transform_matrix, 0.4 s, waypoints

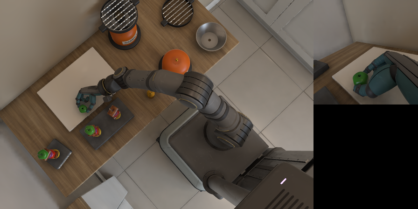R 488 351 36, -29 76 -58, 93 36 0, 15, tips 13 19 104, 13 56 105, 6 36 55. Base. Camera 182 243 1084, 12 -11 -99, -66 -75 0
matrix: -0.207 0.935 -0.289 0.488 0.545 0.355 0.760 0.351 0.813 0.000 -0.583 0.036; gripper: 0.015; thumb: 0.013 0.019 0.104; index: 0.013 0.056 0.105; middle: 0.006 0.036 0.055
base: 0.000 0.000 0.000

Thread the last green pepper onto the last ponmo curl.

matrix: -0.207 0.935 -0.289 0.467 0.544 0.355 0.760 0.320 0.813 0.000 -0.582 0.116; gripper: 0.000; thumb: 0.014 0.030 0.102; index: 0.014 0.047 0.103; middle: 0.006 0.038 0.053
